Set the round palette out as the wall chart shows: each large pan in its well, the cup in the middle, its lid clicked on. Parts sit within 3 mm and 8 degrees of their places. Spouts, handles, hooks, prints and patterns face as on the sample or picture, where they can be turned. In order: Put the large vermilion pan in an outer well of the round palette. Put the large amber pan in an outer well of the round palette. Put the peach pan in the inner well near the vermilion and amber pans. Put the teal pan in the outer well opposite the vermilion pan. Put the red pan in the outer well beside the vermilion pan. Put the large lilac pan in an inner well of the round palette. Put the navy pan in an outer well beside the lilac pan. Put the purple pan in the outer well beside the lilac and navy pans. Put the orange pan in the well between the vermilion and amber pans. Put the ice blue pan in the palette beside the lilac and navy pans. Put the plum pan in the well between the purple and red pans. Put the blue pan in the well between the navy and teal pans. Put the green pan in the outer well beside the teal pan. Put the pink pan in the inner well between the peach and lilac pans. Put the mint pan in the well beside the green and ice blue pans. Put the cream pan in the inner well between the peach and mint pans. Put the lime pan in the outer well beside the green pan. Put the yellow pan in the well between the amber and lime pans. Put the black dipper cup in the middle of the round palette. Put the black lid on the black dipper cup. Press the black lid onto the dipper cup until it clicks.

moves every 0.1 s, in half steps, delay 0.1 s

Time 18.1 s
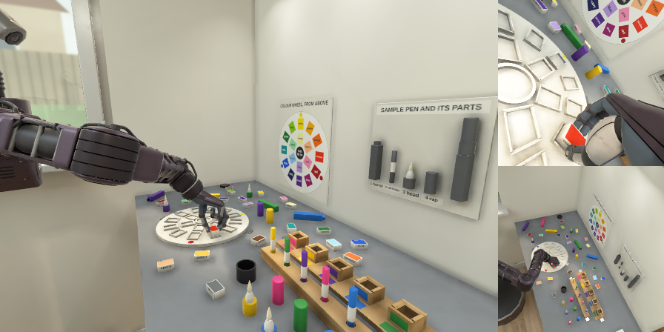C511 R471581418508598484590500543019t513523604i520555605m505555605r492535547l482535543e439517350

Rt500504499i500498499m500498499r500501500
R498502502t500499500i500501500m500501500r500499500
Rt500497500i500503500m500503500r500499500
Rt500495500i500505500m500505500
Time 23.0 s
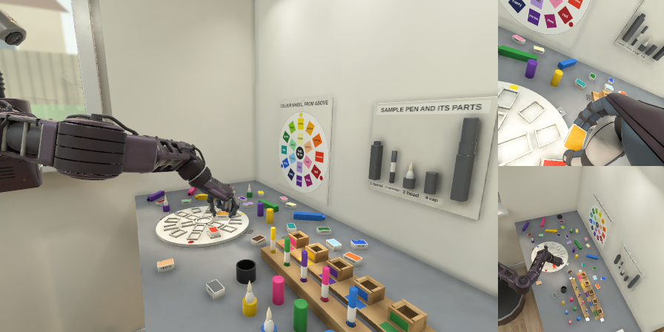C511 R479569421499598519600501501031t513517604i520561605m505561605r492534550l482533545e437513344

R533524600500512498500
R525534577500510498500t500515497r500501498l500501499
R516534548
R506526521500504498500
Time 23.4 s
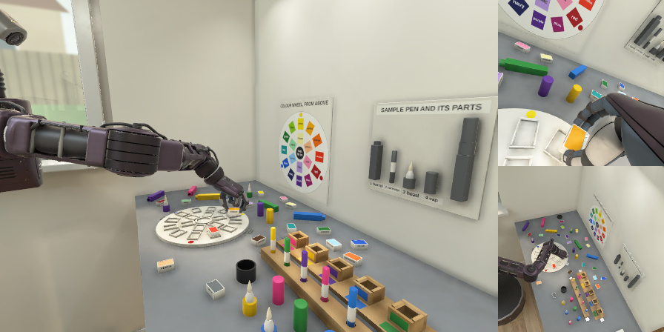C511 R486574438501598519600500493031t512517604i520561605m506561605r492535548l482534543e443517365

R499512506
hold
hold
R498500500
hold
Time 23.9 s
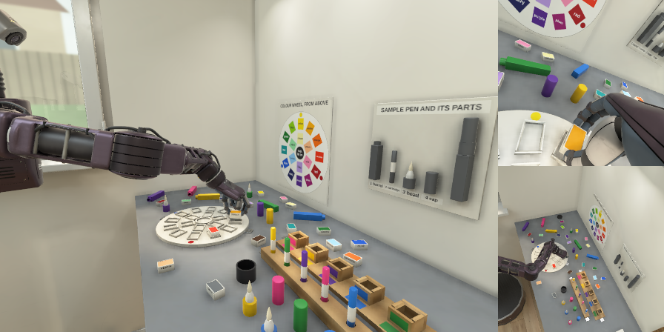C511 R486576440502598519600500492031t512517604i520561605m506561605r492535547l482535543e444519369

R498506500502502498500
R498512500504504496500
R498516500t502515497r499501500
R498514500502502498500
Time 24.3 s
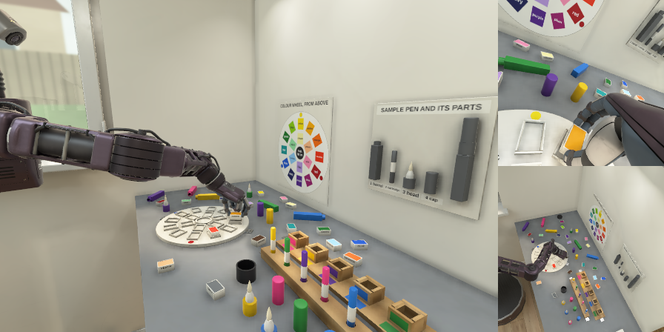C511 R486578440503598521600499490031t512517604i520561605m506561605r492535547l482535543e443520369

R498512500e500500502
R496510500
R498506500
R498506500t501512498i499494499m499494498
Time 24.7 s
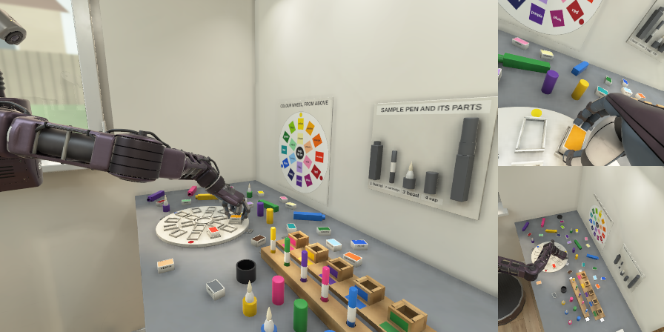C511 R486581440504598521599498490031t512517604i520561605m506561605r491536547l482535543e443521369

R498504502t500504500i500498500m500498500
Rt500499500i500501500m500501500
R498502500t500497500i500503500m500504500
Rt500495500i500505500m500505500
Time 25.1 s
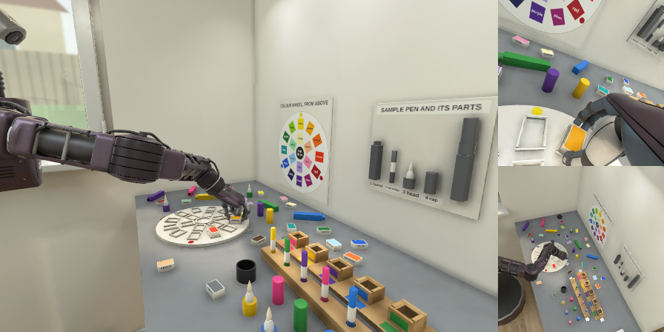C511 R486581440504598521599498490034t512515605i520562606m506562605r491536547l482535543e443521369

Rt500492500i500509500m500508500r500500501l500500502
Rt500495500i500506500m500506500r500498505l500499502
Rm500503500r500499504l500498505
Rr501498504l500499503
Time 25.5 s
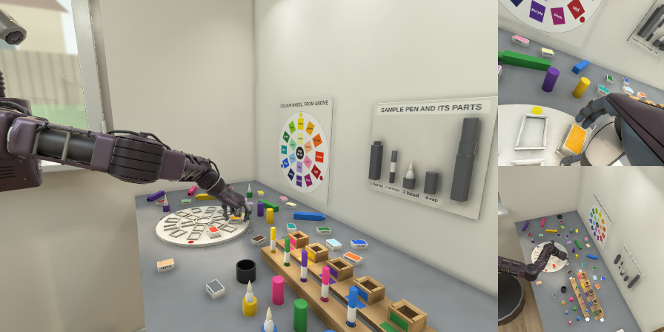C511 R486582439504598521599498490048t512509605i520569606m505570605r491535550l482534545e443522369

R498496500t501506500i500495500m500495500r500499505l501499505
R496484500t500505500
R494468495500498498500t500505500i500495500m500495500r500500502
R484458480500490500500t500503500m500498500
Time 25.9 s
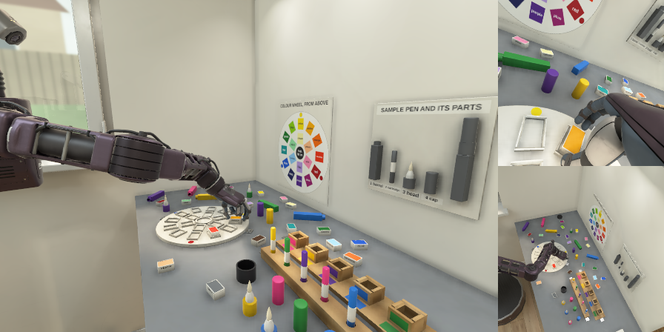C511 R486580439504598521599498490040t513513605i520565606m505565605r491533555l482532550e443521369

R475458464498480500500t501508499i499496499m500496499r500501498l500501499
R472468455496468500500t500502500i499498500m500498500r500501500l500501500
R472478457496462500500t500499500i500501500m500501500r500500501
R473486463496460502500i500502500m500502500l500500501
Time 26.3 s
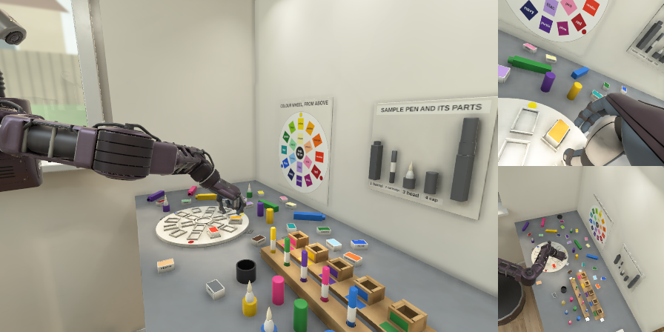C511 R482573433501598520600498506032t513518604i520562605m505562605r492534555l482533550e442517359

R475490464496460502500m500501500
R475494464496458500500
R473496463496458500500
R473498463496458500500
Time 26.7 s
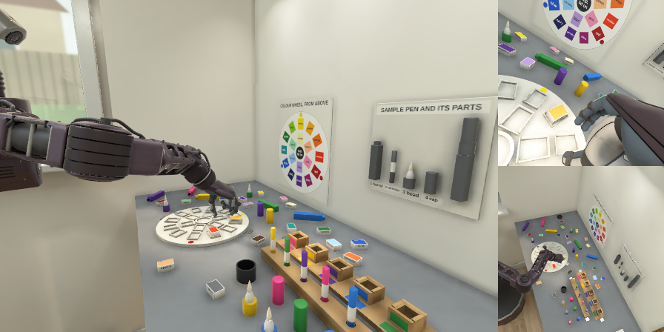C511 R477572425496598517594498533036t513515605i520564605m505564605r492534556l482533550e438515347

R475498464496460498500
R474498461496460498500
R474498461496458498500
R474498461496458498500
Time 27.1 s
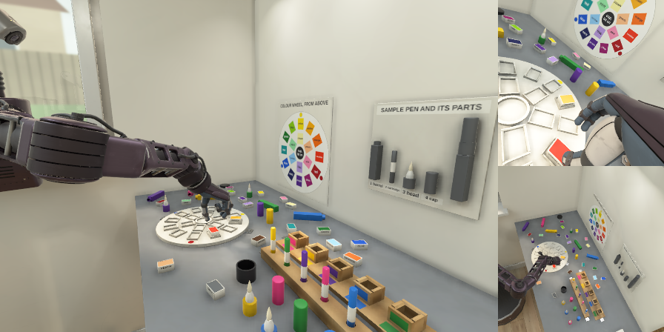C511 R472571417493599513582498558036t513515605i520564605m505564605r492534556l482533550e434513338

R473500463496458498500
R473500463496458498500
R473500463496458498500
R473498463496460498500
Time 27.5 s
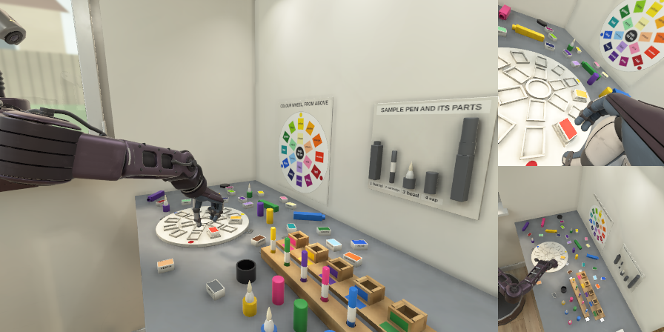C511 R467571410492599508562499578036t513515605i520564605m505564605r492534556l482533550e429511330

R473498463496458498500
R473500463496458496500
R473500463498458496500
R473500463498458496500
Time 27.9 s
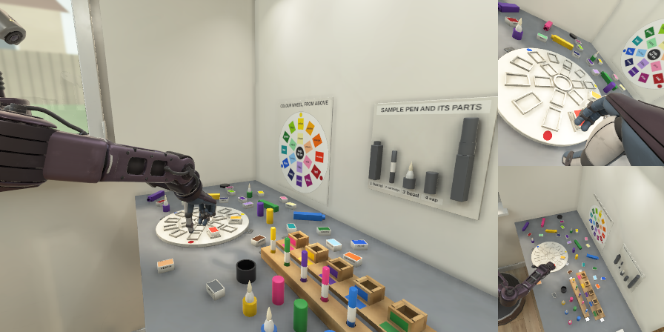C511 R462571401493600504535499594036t513515605i520564605m505564605r492534556l482533550e423510324

R473498463498458496500
R473500463498458496500
R473500463498458496500
R474500461498458496500
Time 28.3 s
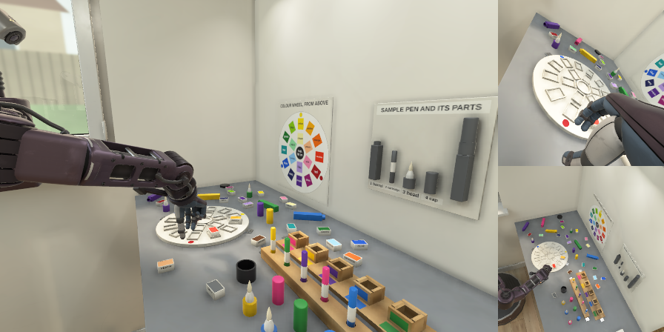C511 R457571394495600501507499600036t513515605i520564605m505564605r492534556l482533550e420509320

R474500461498458496500
R473502463498458496500
R473506465500458496500
R475512467500460498500
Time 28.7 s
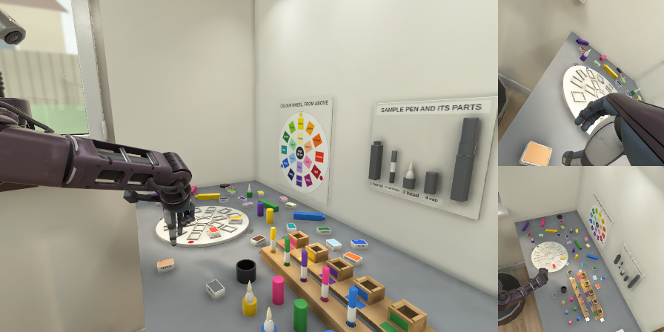C511 R452572386498600500479500598036t513515605i520564605m505564605r492534556l482533550e417508318

R479516470500464498500
R486516481500472498500
R491514489500480498500
R496508498
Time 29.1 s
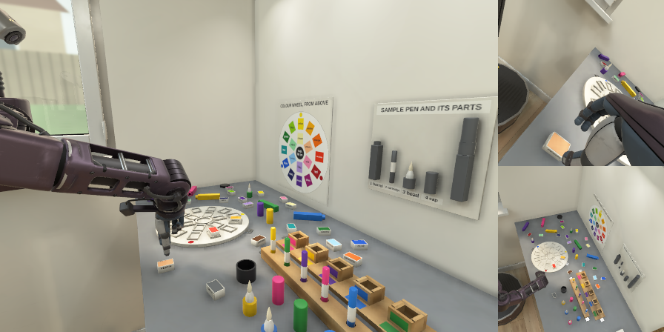C511 R449575381500600501460499592036t513515605i520564605m505564605r492534556l482533550e417509318

R498504500
hold
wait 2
R500510502500498500500
R498520502
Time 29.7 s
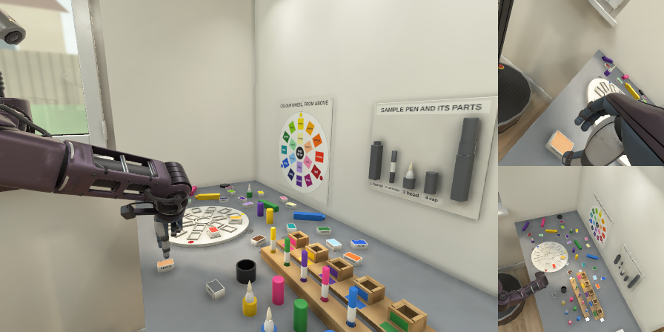C511 R449575381500600500459500591036t513515605i520564605m505564605r492534556l482533550e417509318

R498528502498498498500
R500530502
R498530502
R498526502t500506500i500495500m500495500
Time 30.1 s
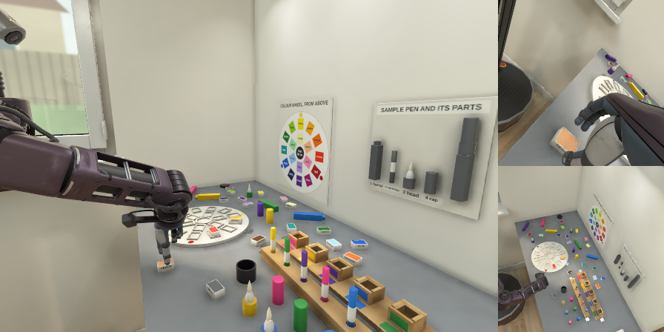C511 R449580381500600500457500590036t513515605i520564605m505564605r492534556l482533550e418510319

R500516502
R500508502500500500500m500495500
Rt500505500i500496500m500495500
Rt500504500i500496500m500495500
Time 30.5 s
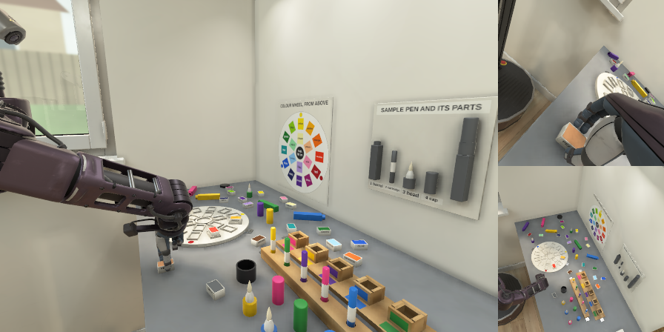C511 R449584381500600500458500591026t513521605i520559605m505558605r492534556l482533550e420510320

R498500502t500504500i500496500m500495500
Rt500499500i500495500m500501500
Rt500506499i500499500m500498499r500500499l500500499
R500492502t501512497i500497499m500495498r500500497l500500498
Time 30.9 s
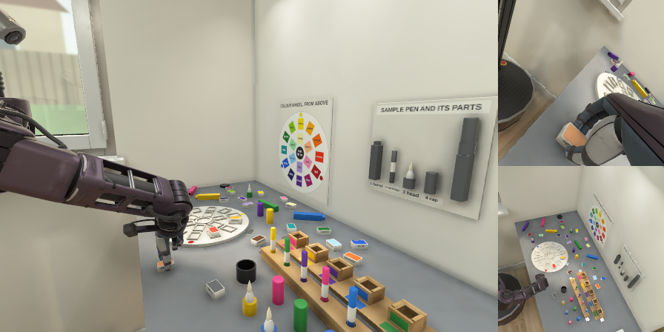C511 R449584381500600500457500591022t513521605i520556605m505556606r492534556l482533550e420510320

R500480502t502517495i499495498m499493497l501500498
R505464513500504500500i499493498l501500498
R511450531500512500500i499492498m499491497r500500498l501500498
R519448550500522500500t501515496r500500498
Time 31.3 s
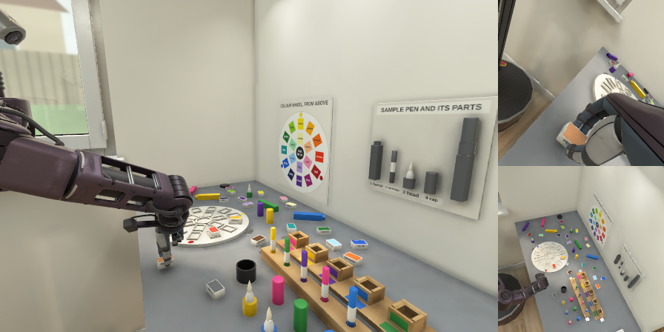C511 R449580383500600500459500591019t513524604i520556605m505556605r492534553l482533548e419510320

R524456563500532500500r500500498l500500498
R526468567500538500500
R528476569500538500500r500500498l500500498
R527482571502538500500
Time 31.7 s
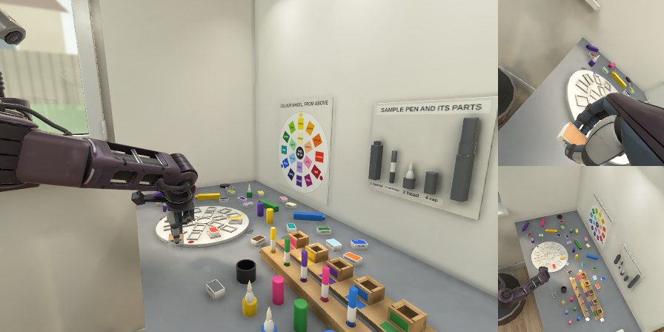C511 R453572393500600499476501597019t513524605i520556605m505555605r492534551l482533546e422510322

R527488573502540500500
R529490573500540498500t500516495r500501498l500501498
R529494573500540498500
R527496573500540500500
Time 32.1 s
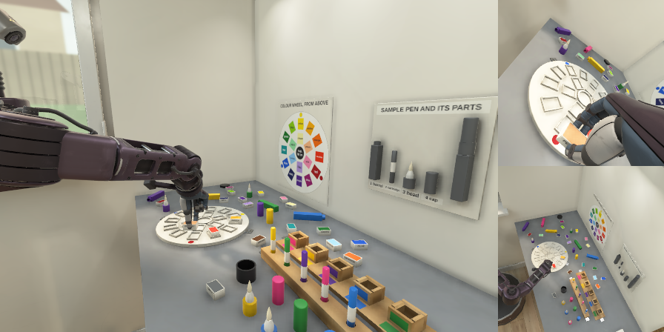C511 R460570408500600500506500600019t513524605i520556605m505555605r492534549l482534544e429512331

R527500573500540500500e533504549
R529504573500540500500m500492497r500501499l500501499e533502553
R529508571502540498500e533504559
R526516569500540498500
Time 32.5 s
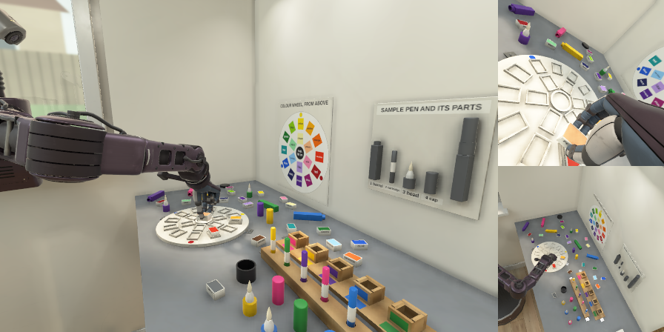C511 R466570423500600500532500595019t512524605i520556605m505555605r492535547l482535543e436513342

R522524560500538500500
R516528546500532500500
R509526527502522498500
R503518512500514498500
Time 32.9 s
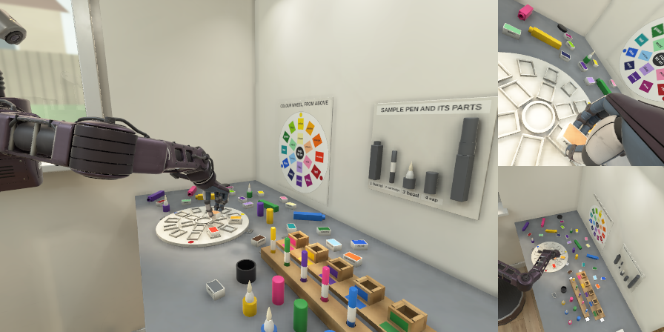C511 R471575433500600500553500585019t512524605i520556605m505555605r492535547l482535542e440516351

R500508504
hold
hold
hold
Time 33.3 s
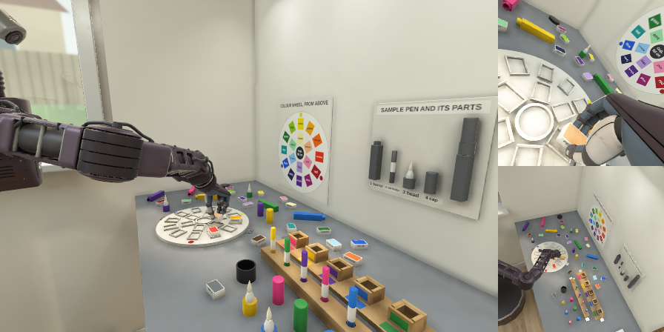C511 R471577434500600500557500582019t512524605i520556605m505555605r492535547l482535542e440516352

hold
hold
R496500500
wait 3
R498506500500498500500
R498512500498498500500
R498516502498498500500
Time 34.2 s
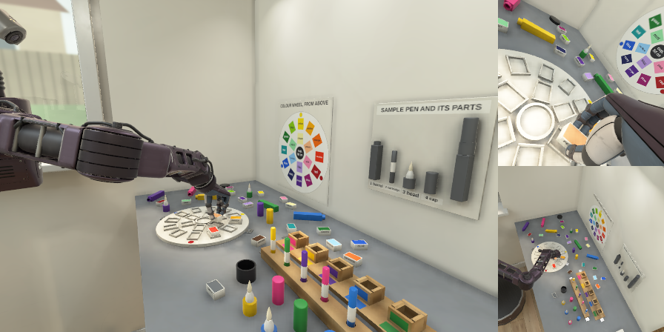C511 R471577434500600500556500583019t512524605i520556605m505555605r492535547l482535542e440517352

R500514502498498500500
R500512502
R498508500
R498506500
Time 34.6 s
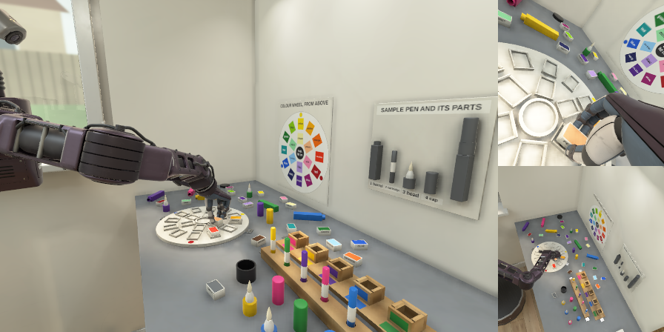C511 R471580434500600499555501583019t512524605i520555605m505555605r492535547l482535542e440518353

R498506500t501512497i499494498m500494498r499501500
R500506500t500504499i500498499m500498499r500501500
R500506500t500499500i500501500m500501500r500499500
Rt500497500i500503500m500503500r500499500
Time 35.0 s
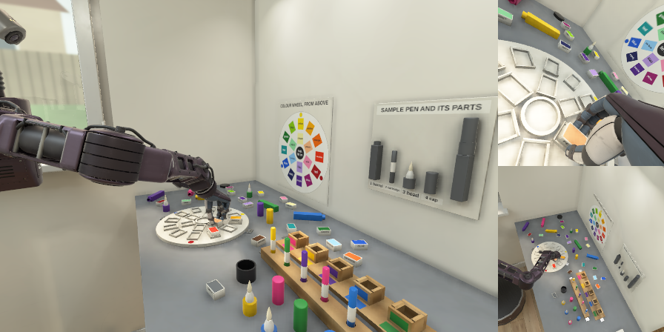C511 R471581434500600499555501583020t512523605i520556605m505555605r492536547l482535542e440518353

Rt500496500i500505500m500505500
Rt500492500i500508500m500509500r500500503l500499503
Rt500494500i500505500m500506500r500499503
Rr500499506l500498505
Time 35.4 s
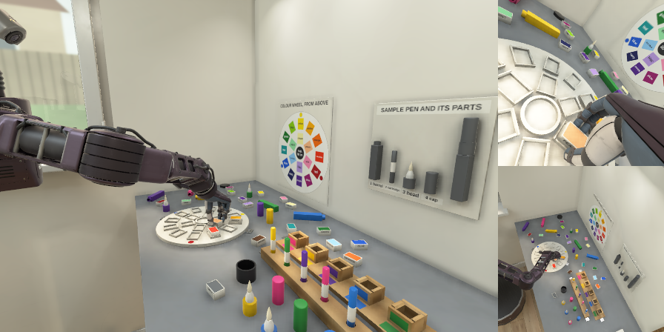C511 R471582434500600499555501583030t512518605i520561605m505561605r492535548l482535543e440518353

Rt500499500l500499502
R498492502l501498503
R498482502r500500502l501499502
R498462500r500500502
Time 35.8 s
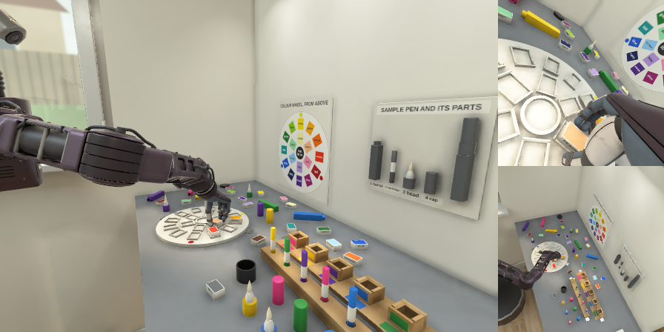C511 R471581434500600499555501583037t512514605i520563605m505564605r492534554l482532548e440518353

R498440500l500500501
R498422500
R496416502e501464492
R498428502l500501501e501468494
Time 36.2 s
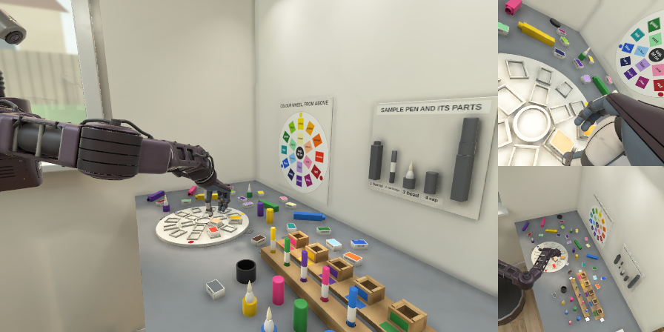C511 R471569434500600499555501583037t512514605i520563605m505564605r492534555l482532549e440513351

R498448502
R498470500
hold
hold
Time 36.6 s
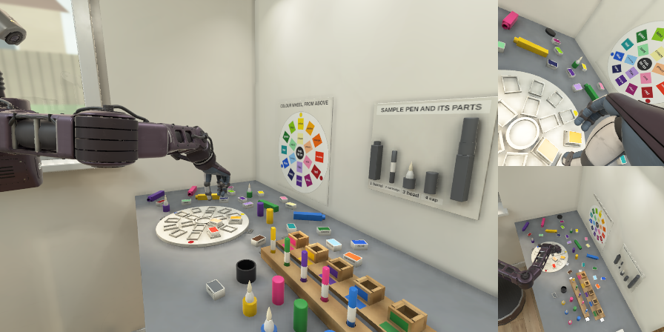C511 R471560434500600499555501583037t512514605i520563605m505564605r492534555l482533550e440510351

hold
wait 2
B501497501
B502490506
B504478512
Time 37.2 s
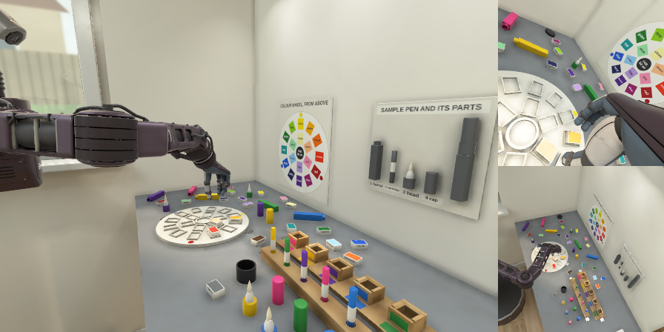C511 R471560434500600499555501583037t512514605i520563605m505564605r492534555l482533550e442510350

B507467518
B509458522
B511451526
B512446529
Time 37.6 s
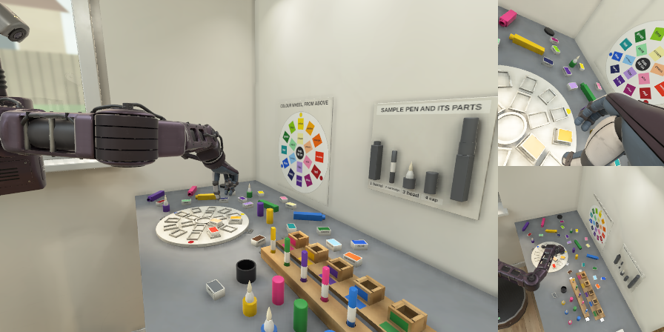C511 R481560432500600499550501586037t512514605i520563605m505564605r492534555l482533550e458510346

B513445530
B512446529
R496498504 B511449527
B509456523
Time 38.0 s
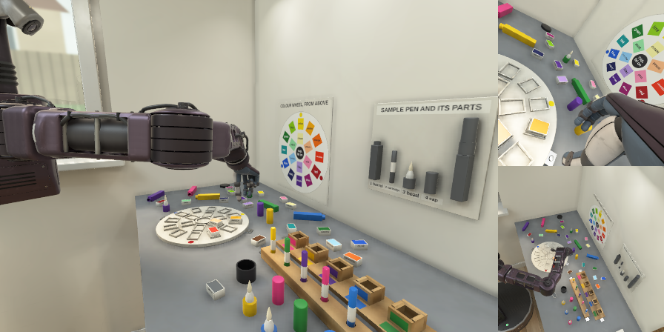C511 R497560430500600499543501590037t512514605i520563605m505564605r492534555l482533550e480510343

B508464519
B506475514
B503486508
hold
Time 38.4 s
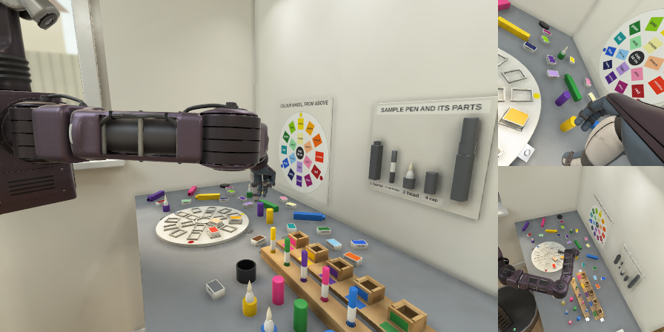C511 R506560430500600499538501592037t512514605i520563605m505564605r492534555l482533550e491510343

hold
hold
hold
hold
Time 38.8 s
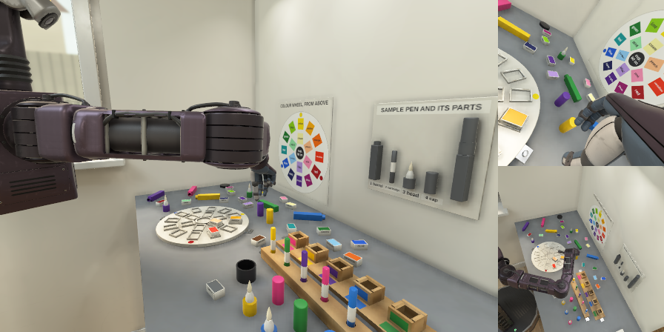C511 R505560430500600499538501593037t512514605i520563605m505564605r492534555l482533550e492510342

R512500499500496500500
R526500498500488500500t500495500i500506500m500506500
R552506499500478500500
R575516497500470500500
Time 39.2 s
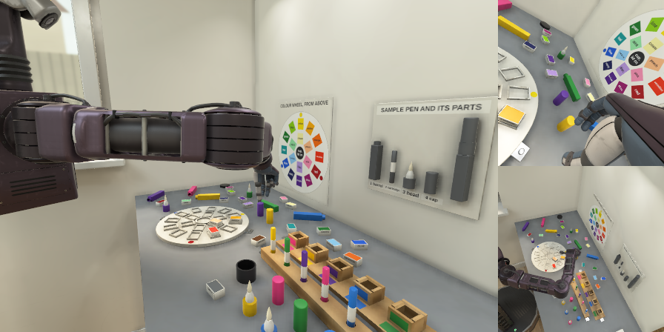C511 R509560430500600499533501594042t512512605i520566605m505567605r492534555l482533550e492510343

R585528496502468500500
R581538496502466500500
R565548496502468498500
R551554497502470498500
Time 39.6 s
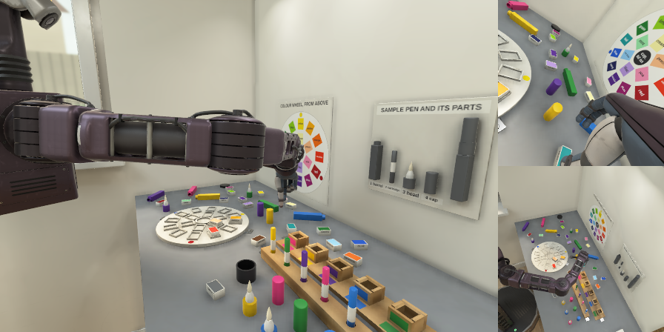C511 R525566429499600499512501599047t512510605i520569605m505570605r492534555l482533550e492515350

R530550497500476498500
R514538499500482498500
R502520500
hold
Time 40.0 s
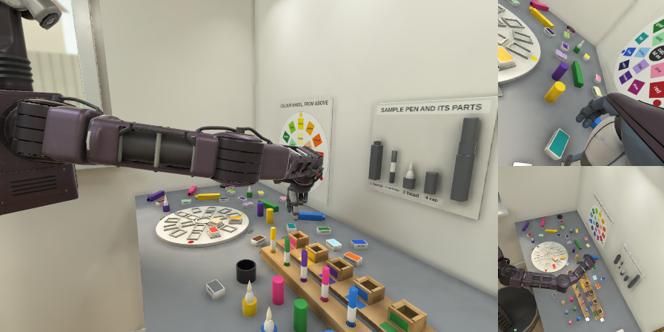C511 R531575429500600500498500600047t512510605i520569605m505570605r492534555l482533550e492520356

hold
hold
R496508500500500500500
R492518501
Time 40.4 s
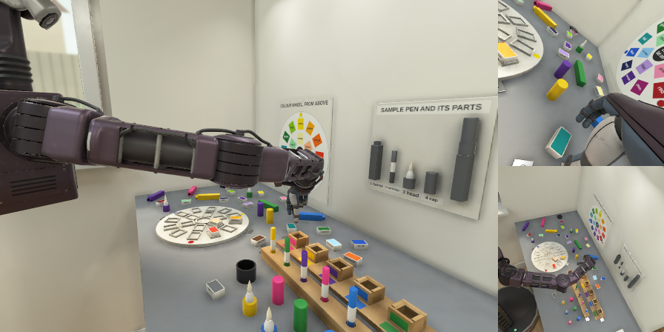C511 R531576429500600500496500600047t512510605i520569605m505570605r492534555l482533550e492521357

R490528503
R492530503
R494526501
R496522500t500506500i500495500m500495500
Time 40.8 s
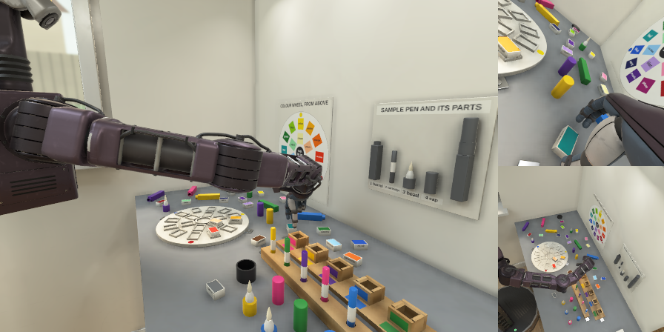C511 R530581429500600500496500600047t512510605i520569605m505570605r492534555l482533550e491523357

R496514500
R498508500t500506500i500495500m500495500
R498502500t500505500i500495500m500495500
Rt500504500i500496500m500495500
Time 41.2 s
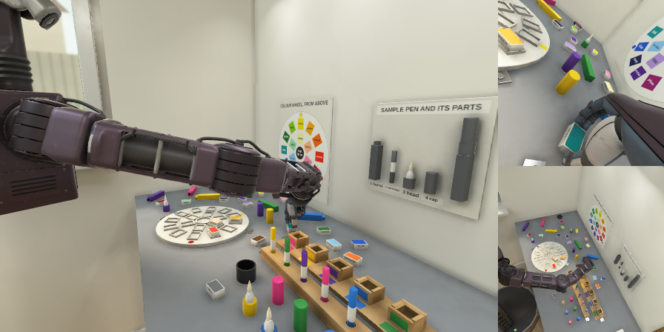C511 R530584429500600500496500600036t512515605i520564605m505565605r492534555l482533550e491525358

Rt500502500i500495500m500495500
Rt501504499i500499500m500499500
Rt501510498i500497500m500497499r500500499l500500499
R496490500t501516496i499495499m500495498r500500497l501500498
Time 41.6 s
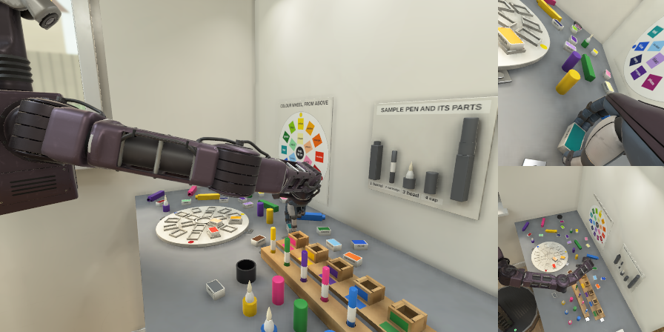C511 R530584429500600500496500600033t513517605i520562605m505562606r492534555l482533550e491525358

R496474502t501516497i499493499m500493498
R481452508500498500500t501516496i499491498m500492497l501500498e507470487
R458432518500492500500r500500498l500500498
R431424528500488500500r500500498l500500498
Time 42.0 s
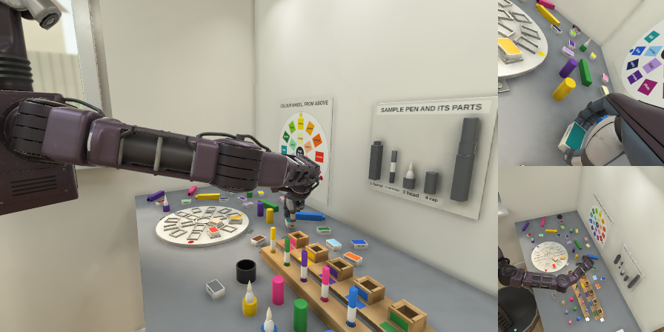C511 R528578430500600500495500600031t513518604i520562605m506562605r492534553l483533548e491522357

R412432538500486500500m499492498r500500498l500500498
R397446544500486500500
R391460548500486500500r500500498l500500498
R387470550500486500500e501482514
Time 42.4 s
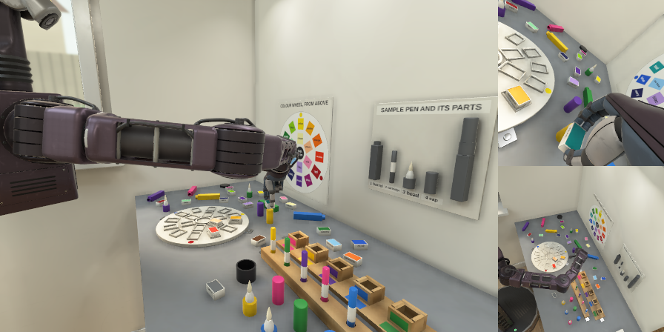C511 R508566439500600500485500599031t513518604i520561605m505562605r492533550l482533545e492515354

R387478550500484500500e500482524
R387484550500484500500r500501498l500501499e499488534
R387492550500484502500e498492544
R387498550500486502500
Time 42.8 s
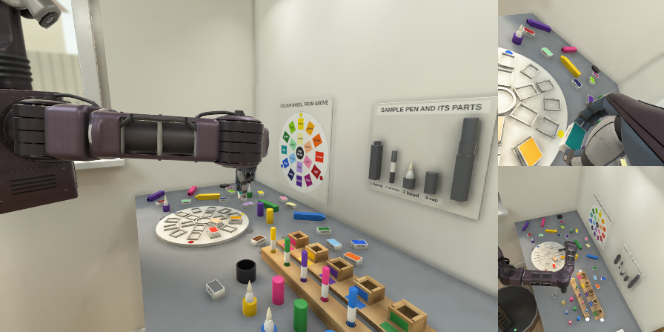C511 R489562448501600500476500597031t513518604i520561605m505562605r492534548l482534544e492513359

R385504549500486500500
R387512550502486500500r499501499l500501499
R387524548502484500500
R393536544500484502500
